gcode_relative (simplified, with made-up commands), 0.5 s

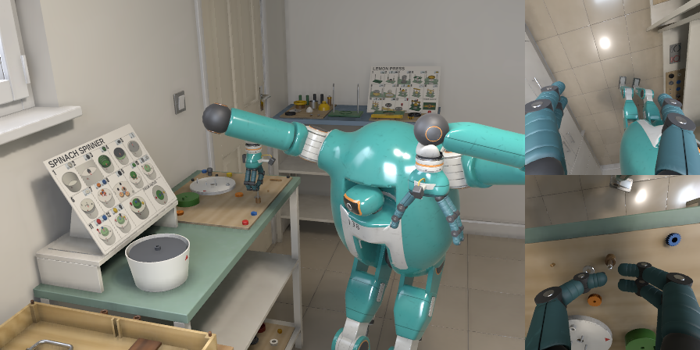R 17 -517 65, -1 0 -100, 97 23 -1, 13, tips 0 -15 129, 12 15 130, -12 14 130. L 390 260 234, 0 0 -100, 0 -100 0, 126, tips 0 75 145, 12 -74 147, -12 -74 147. Base. Camera 1492 643 775, -75 -57 -33, -59 80 -5

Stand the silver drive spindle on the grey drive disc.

T1 G91 G1 X-1.2 Y-0.9 Z-15.1 A0.0 B0.0 C0.0 S12.5
